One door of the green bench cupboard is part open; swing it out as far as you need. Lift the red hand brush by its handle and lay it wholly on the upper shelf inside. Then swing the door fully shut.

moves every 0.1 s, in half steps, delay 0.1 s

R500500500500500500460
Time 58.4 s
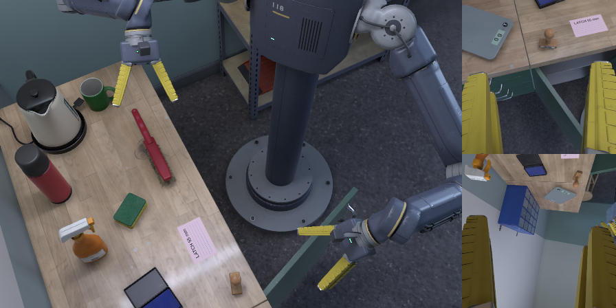C562 R445741415506564423598511516110e384741513 L547786329427566483470492595110e656782383

R499504506499496498460
R497512514497488492460
R494524523496480486500
R491532527495472482460
R490538528496470476460
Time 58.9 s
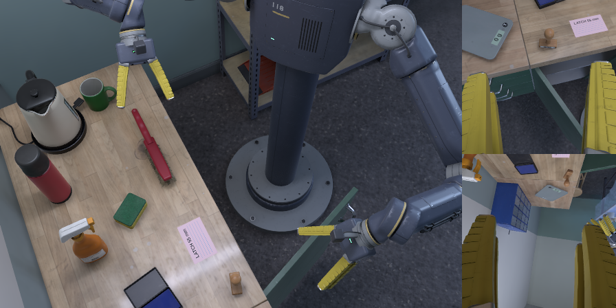C562 R445745419517562423596505526092e385743523 L547786329427566483471492595110e656782383

R490540528496470472469
R490546521495476467500
R487550513496480464500
R485554503498488463500
R485556495501494461500
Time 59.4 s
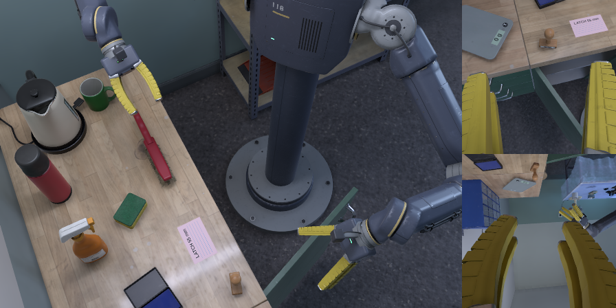C562 R442756424549550429586482547055e389735548 L547786329427566483470492595110e656782383

R487558487505502461500
R487558480508508461500
R488554474509512463500
R489550469511516466500
R490548466513520468500
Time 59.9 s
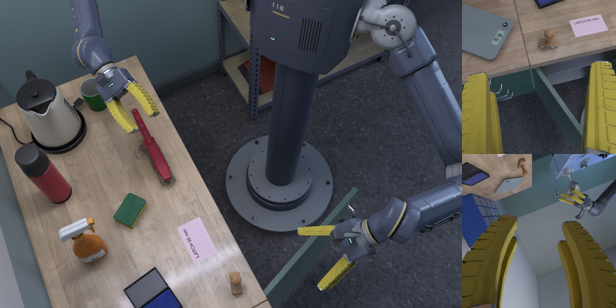C562 R438771419560535428577451541055e389741547 L547786329427566483470492595110e656782383

R491544465512522471500
R490544471513524472500
R492542477511526473500
R495542484507530474500
R497540492505532475500
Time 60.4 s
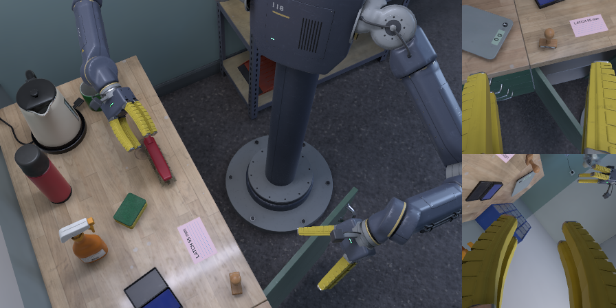C562 R436782411552528419568429519055e390752543 L547786329427566483470492595110e656782383

R497538499505532478500
R496536505503532479500
R498536511501534480500
R498536516501536480500
R499532517500536481500
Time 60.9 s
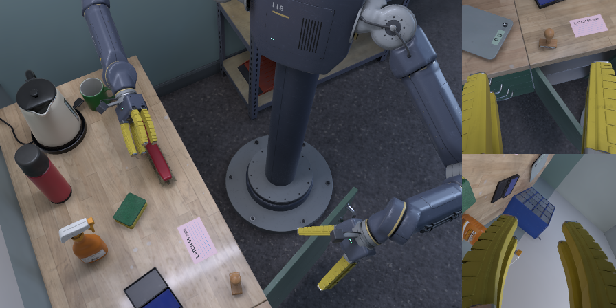C562 R435792412532521408555416499055e391755545 L547786329427566483470492595110e656782383

R500532519499536484500
R501532523497536485500
R500530526497538485500
R500528526496538486500
R501528528497538488500
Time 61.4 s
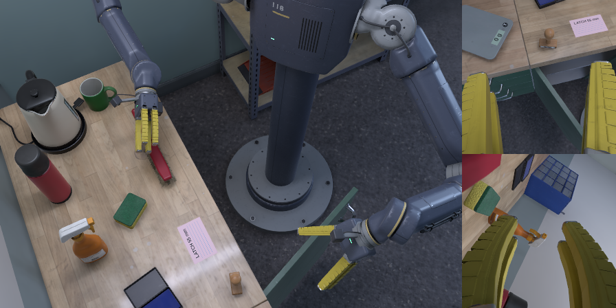C562 R435800418503517402539409485055e394762548 L547786329427566483471492595110e656782383

R501528531497538488500
R502526532497538488500
R503524534495538489500
R503524534496540491500
R502524537496540491500
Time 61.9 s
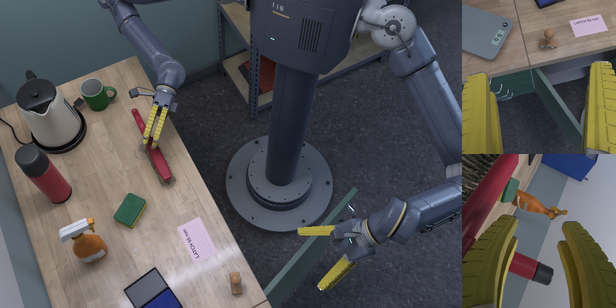C562 R436807426473515405522405478055e402779551 L547786329427566483471492595110e656782383

R504524538496540491500
R502524539496540491500
R504524538495540492500
R505524540495538492500
R505526544495540492500
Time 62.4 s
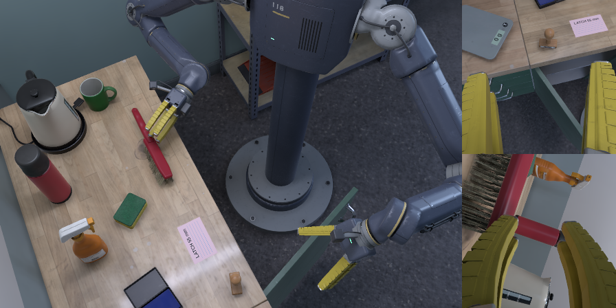C562 R437812436443515419506403477053e420802555 L547786329427566483470492595110e656782383

R503526546496540491500
R506526546495540492500
R506524546496538493500
R507524548496538493500
R505522544497534495500
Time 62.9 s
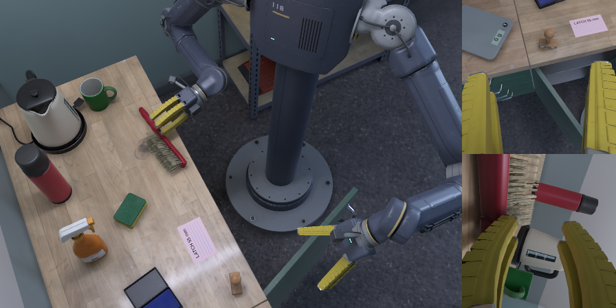C562 R438818448420518442492402481054e447820560 L547786329427566483470492595110e656782383

R506522534497528495500
R504518521499518496500e542516499
R503516508e515506497
R498514501
hold
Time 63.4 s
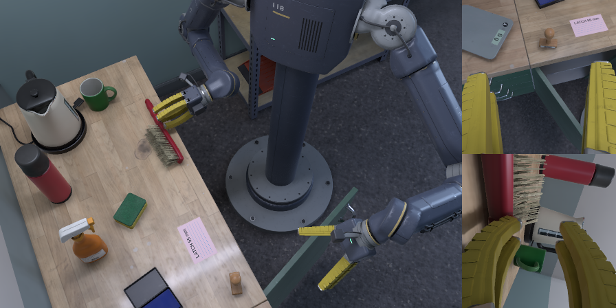C562 R439820455412519457486402487048e463827560 L547786329427566483470492595110e656782383

hold
R504514509504500499500
R512514526504504499500
R519516540506506498500
R521506546503508498500
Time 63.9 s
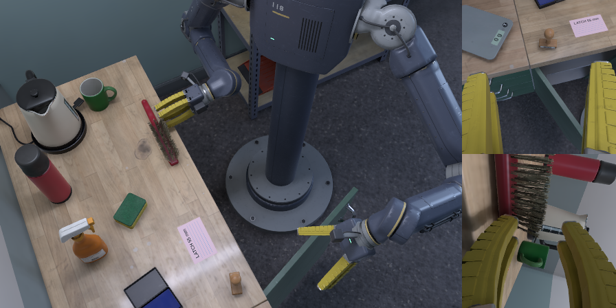C562 R441822459411520459485402486055e465826562 L547786329427566483471492595110e656782383

R517506548501510497500
R512508547501510497500
R497510535501508497500e511488524
R483512518499506498500
R479508504500504500500
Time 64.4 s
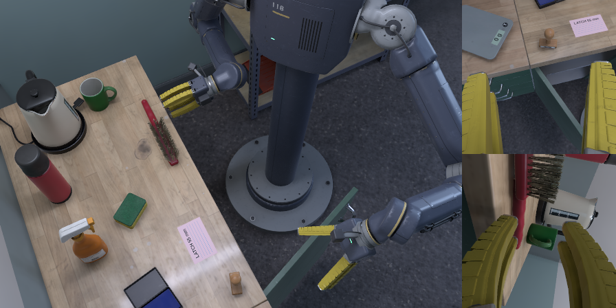C562 R443824469409522465481403486055e472824571 L547786329427566483470492595110e656782383

hold
hold
hold
R498500523499496503500
R493498548498492504500
